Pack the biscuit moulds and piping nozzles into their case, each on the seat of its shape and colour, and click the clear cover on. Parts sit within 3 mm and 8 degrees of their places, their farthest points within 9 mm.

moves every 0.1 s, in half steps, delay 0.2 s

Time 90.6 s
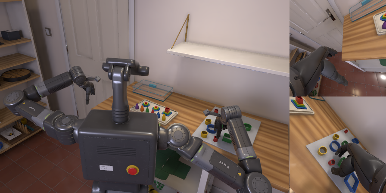C529 R600676465500600500526500597047t515516624i524578626m506578625r490541566l479539559e601665373 L418658523500600500492500400096t515512623i521394624m504394625r487393622l472396602e351630459

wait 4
R498516501t500506500i499494500m500495500
R498532501t500511500i499488500m500489500
R498538501t500512500i500487500m500488500
R500532503t500511500m500488500e489514489
R501524502t500503500i500494500m500495500
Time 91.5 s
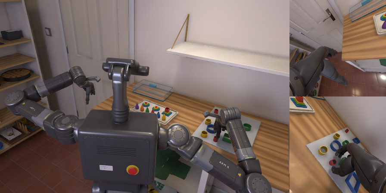C529 R600679465500600500526500597037t515521624i524572626m506573625r490541566l479539559e600665372 L418658523500600500492500400096t515512623i521394624m504394625r487393622l472396602e351630459

R501514502t500503500m500496500
Rt500502499i500498499m500499499
R498502501t501508498i499496499m500497499r500500498l500500498
Rt501513496i499494498m500495498r500500497
Rt501513496l500500497
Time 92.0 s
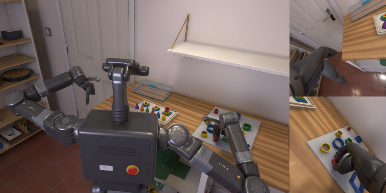C529 R600684465500600500526500597019t515528625i524563626m506563625r490541566l479539559e598667370 L418658522500600500492500400096t515512623i521394624m504394625r487393622l472396602e351630459

Rt501513497i499492498m500494498r500500497
Rt501513497r500500497l501501498
Rl501501498
Rr500500497l500501498
hold
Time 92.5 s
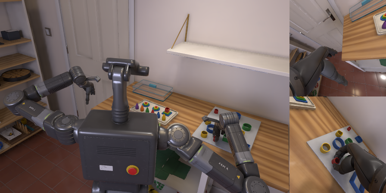C529 R600685465500600500526500597016t515530624i524562626m506562625r490541562l479540556e598667370 L418658522500600500492500400096t515512623i521394624m504394625r487393622l472396602e351630459

Rr500500497l500500498
hold
R498488501t502512497i499493498r499501498l500501498
R498468501
R498444504t502511497r499501499e520486525
R495428506t501511497m499495498r500501499l500501499e527480535
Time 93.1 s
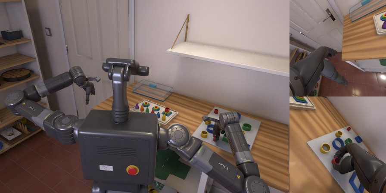C529 R600683465500600500526500597016t515530624i524562626m506562625r490541557l479541552e599667370 L418658522500600500492500400096t515512623i521394624m504394625r487393622l472396602e351631459

R487432515i498494498e532470544
R469452529t501510497m500496498r500501499l500500499
R448472550r500501499
R427488569t501511497i499493498
R411498584t501513496m500495498
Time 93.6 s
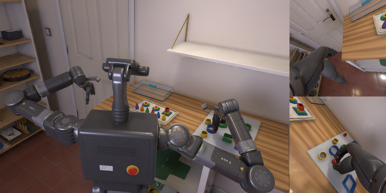C529 R597669468500600500526500597016t515530624i524562626m506562625r490542556l478542551e605661379 L418658522500600500492500400096t515512623i521394624m504394625r487393622l472396602e351631459

R398502594i499492497
R394500598
R392500599
R393500601e485392653
R393500601e465396651
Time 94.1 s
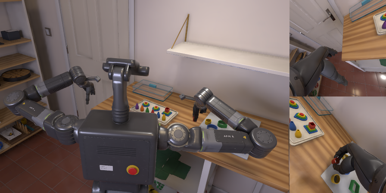C529 R572668491500600500526500597016t515530624i524562625m506562625r490543556l478542551e615638404 L419658523500600500492500400096t515512623i521394624m504394625r487393622l472396602e351631459

R393498601
R394500598
R392498599
R394498598e409464624
R395496599e403470610
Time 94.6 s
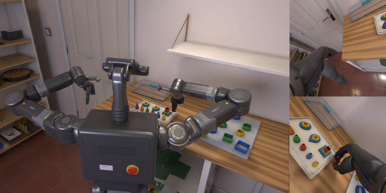C529 R545669517500600499526501597016t515530624i524562625m506562625r490543556l478542551e605615443 L418658523500600500492500400096t515512623i521394624m504394625r487393622l472396602e351630459

R396496598e396482601
R397498595e391494592
R405498589e395500576
R419500578
R437508562
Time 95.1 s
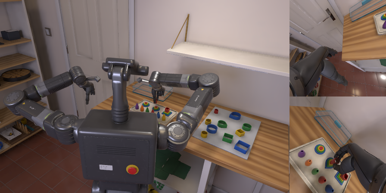C529 R517670542500600499526501597016t515530624i524562625m506562625r490543556l478542551e579609471 L418658523500600500492500400096t515512623i521394624m504394625r487393622l472396602e351631459

R461522541
R482532522
R495530509
Rt502513496
R502502499
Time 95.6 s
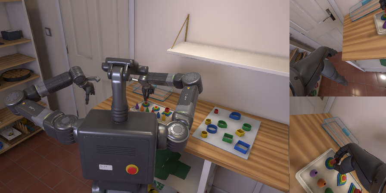C529 R504675554500600500526500597016t515530624i524562625m506562625r490543556l478542551e562613482 L418658523500600500492500400096t515512623i521394624m504394625r487393622l472396602e351630459

hold
R503498498
hold
hold
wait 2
R503496498
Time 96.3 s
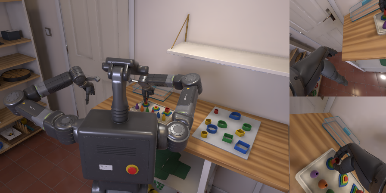C529 R504677554500600500526500597016t515530624i524562625m506562625r490543556l478542551e561614483 L418658523500600500492500400096t515512623i521394624m504394625r487393622l472396602e351630459

R504496495
R504496495
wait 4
R503498498
hold
hold
hold
R503504498
R505512496
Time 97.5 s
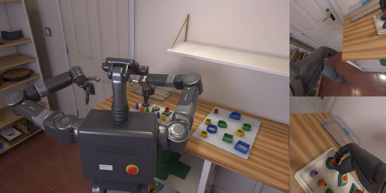C529 R505676554500600500526500597016t515530624i524562625m506562625r490543556l478542551e562614483 L418658523500600500492500400096t515512623i521394624m504394625r487393622l472396602e351630459

R505516496
R503512498
R502506499
hold
hold
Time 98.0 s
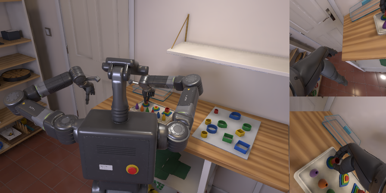C529 R505679554500600500526500597016t515530624i524562625m506562625r490543556l478542551e562615483 L418658523500600500492500400096t515512623i521394624m504394625r487393622l472396602e351630459

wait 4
Rt501507498i499496499m500497499
R503496498t500501500i500499500m500499500
Rt500499500i500501500m500501500
Rt500499500i500502500m500502500
Rt500498500i500502500m500503500
R500496497t500498500i500503500m500503500
R500486497t500492500i500509500m500509500r500500503l500499503
R503472498t500488500i500513500m500513500r500499504e501484494
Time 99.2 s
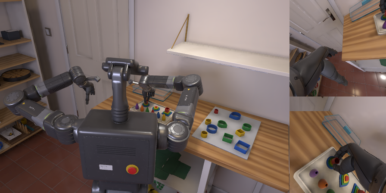C529 R505679554500600500526500597021t515528624i524564626m506564625r490543556l478542551e562615483 L418658523500600500492500400096t515512623i521394624m504394625r487393622l472396602e351630459

R510458497t500490500r500498507l501498506e505478491
R522450496l501499503e513472485
R541460491500502500500r500500504l500500503
R564476488r500500502l500500502
R592490485498504501500r500500502
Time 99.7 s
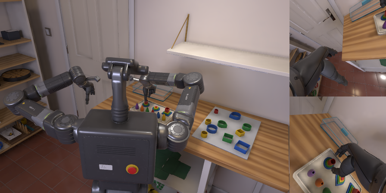C529 R507672553500600500526500597046t515516624i524577626m506577625r490541562l478540556e564611481 L418658523500600500492500400096t515512623i521394624m504394625r487393622l472396602e351630459

R613496483500506500500
R628500479500506500500r500500502l501500501e584508445
R631500477500506500500r500499501e582510439
R634500477500506500500e578514434
R634502477500508500500l500499501e570514433
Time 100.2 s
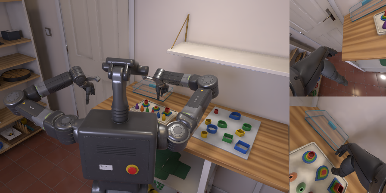C529 R527669550500600500529500596047t515516624i524578626m506578625r490541565l478540558e581612471 L418658523500600500492500400096t515512623i521394624m504394625r487393622l472396602e351630459

R637502477500508500500
R634500477500508500500
R636500476500508500500
R634500477500508500500e542520440
R632502478499508498500e534518443
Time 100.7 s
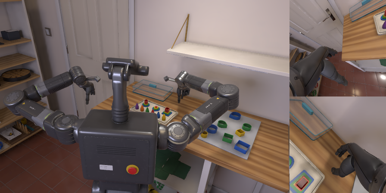C529 R565670544500600500535500594047t515516624i524578626m506578625r490540566l479539559e599616454 L418658523500600500492500400096t515512623i521394624m504394625r487393622l472396602e351631459

R634500477499506498500e530518447
R631504477500506500500e526522449
R628506479502506499500
R615516479502506499500
R596518484500504500500
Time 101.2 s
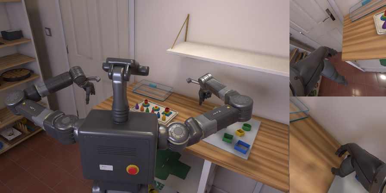C529 R599671539499600500541500591047t515516624i524578626m506578625r490540566l479539560e608622439 L418658523500600500492500400096t515512623i521394624m504394625r487393622l472396602e351630459

R570518489
R547514492
R524506494500502497500
R508500497
hold
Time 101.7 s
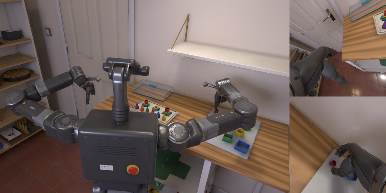C529 R621675536499600500543501590047t515516624i524578626m506578625r490540566l479539560e610626435 L419658523500600500492500400096t515512623i521394624m504394625r487393622l472396602e351630459

hold
R499498498
R499498498
R497498500
hold
hold
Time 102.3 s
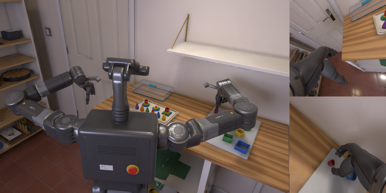C529 R623676535500600500544500590047t515516624i524578626m506578625r490540566l479539560e610626435 L419658523500600500492500400096t515512623i521394624m504394625r487393622l472396602e351630459

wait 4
R495514496t500506500i500494500m500495500
R495530496t500511500i500488500m500489500
R496536495t500512500i500487500m500488500
R498530497501500502500t500511500m500488500e497502500
R497520500t500505500i499494500m500495500
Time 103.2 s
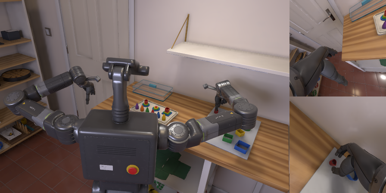C529 R622679535500600500544500590037t515520624i524572626m506573625r490540566l479539560e610627435 L419658523500600500492500400096t515512623i521394624m504394625r487393622l472396602e351630459

R497510500t500503500m500496500
R499506498m500499499
Rt501507498i500497499m500497499r500501498l500501498
Rt501513496i499494498m500495498r500500497l501500497
R499498498t501513496m499494498r500500497l501501497
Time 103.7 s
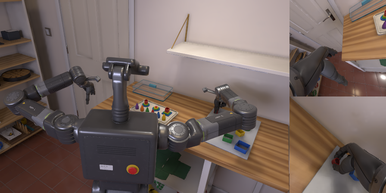C529 R622684535500600500544500590019t515529625i523563626m506563625r490540566l479539560e611628435 L418658523500600500492500400096t515512623i521394624m504394625r487393622l472396602e351630458

Rt501514496i499492498m499493498r500500497l501501497
R499498498r500500497
Rr500500497l500500498
Rr500500497l500500498
hold
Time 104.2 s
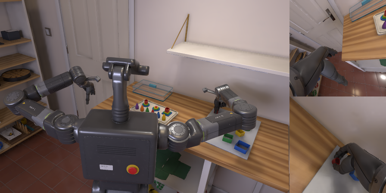C529 R622685535500600500544500590016t515531624i524562626m506562625r490540562l479540556e611628435 L419658523500600500492500400096t515512623i521394624m504394625r487393622l472396602e351630458

Rr500501497l500501498
hold
R499486498
R499466498r499501499l500501499
R497442500500502500500
R492426499500506500500
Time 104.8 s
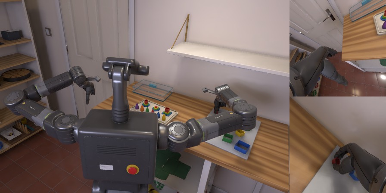C529 R622684535500600500544500590016t515530624i524562626m506562625r490541557l479541552e611628434 L419658523500600500492500400096t515512623i521394624m504394625r487393622l472396602e351630458

R477428500500510500500r500502499l500500499
R457448500500514500500
R428472502499520498500e489474516
R398488506499528498500
R376494507500536500500
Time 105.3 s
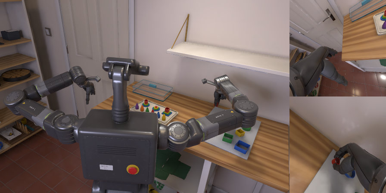C529 R619670535499600500549500587016t515530624i524562626m506562625r490543556l478542551e610624435 L419658523500600500492500400096t515512623i521394624m504394625r487393622l472396602e351630458

R362498508500544500500
R357500507500548500500e447462584
R354500507500550500500e430456595
R354498507500552500500
R354498507500554500500
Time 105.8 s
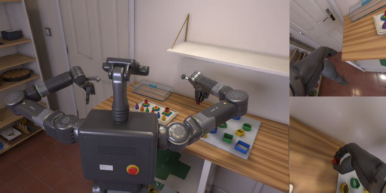C529 R587668537500600500575500566016t515530624i524562626m506562625r490543556l478542551e602616448 L418658523500600500492500400096t515512623i521394624m504394625r487393622l472396602e351630459

R351500507498554501500e389486601
R354500507500550503500e382488589
R358500506501544502500e372484576
R367498505500540500500e368482562
R386502503500532500500e379480543
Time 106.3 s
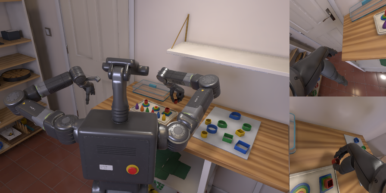C529 R550669539500600500597500526016t515530624i524562626m506562625r490543556l478542551e577610473 L418658523500600500492500400096t515512623i521394624m504394625r487393622l472396602e351631459

R411512503500524500500e404494529
R443524501501516502500e436510522
R473538501500510503500
R490532500
R499516498500502500500
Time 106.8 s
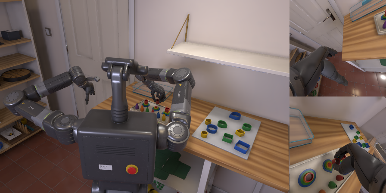C529 R523672541501600500600499500016t515530624i524562626m506562625r490543556l478542551e550608484 L418658523500600500492500400096t515512623i521394624m504394625r487393622l472396602e351630459

hold
hold
hold
hold
hold
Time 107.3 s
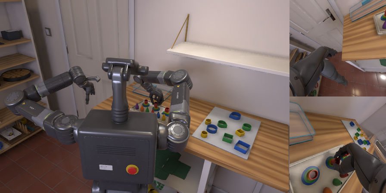C529 R521676541500600500600500497016t515530624i524562626m506562625r490543556l478542551e548611486 L418658523500600500492500400096t515512623i521394624m504394625r487393622l472396602e351631459

hold
hold
R506498498
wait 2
Rt500513496i498492497
hold
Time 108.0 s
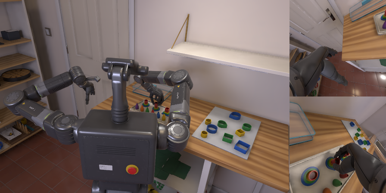C529 R522676541500600500600500497016t515530624i524562626m506562625r490543556l478542551e548611486 L418658523500600500492500400096t515512623i521394624m504394625r487393622l472396602e351631459

hold
hold
hold
hold
R503504498
R504512499
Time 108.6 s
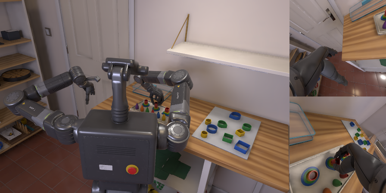C529 R522676541500600500600500497016t514530624i523561625m506562625r490543556l478542551e548611486 L418658523500600500492500400096t515512623i521394624m504394625r487393622l472396602e351631459

R504516499
R503512500
R502506499
hold
hold
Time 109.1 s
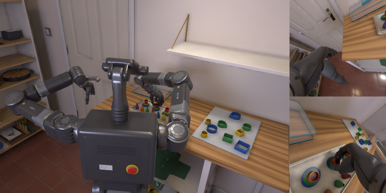C529 R522679541500600500600500497016t514530624i523561625m506562625r490543556l478542551e549612486 L418658523500600500492500400096t515512623i521394624m504394625r487393622l472396602e351631459

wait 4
Rt501507498i500497499m500497499
R502496496t500501500i500499500m500499500
Rt500499500i500501500m500501500
Rt500499500i500502500m500502500
R502498499t500498500i500502500m500503500
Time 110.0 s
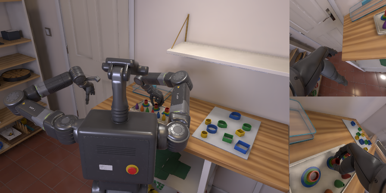C529 R522679541500600500600500497018t514529624i524562626m506562625r490543556l478542551e548612486 L418658523500600500492500400096t515512623i521394624m504394625r487393622l472396602e351631459

R502496499t500498500i500503500m500503500
R502486499t501492500i500509500m500509500r500498504l500499503
R503474498t501487500i500514500m500513500r500499503
R509458493501498502500t501483500i500518500m500517500r500498507l501498506
R519452488501496502500t501488500m500513500r500500504l501499503
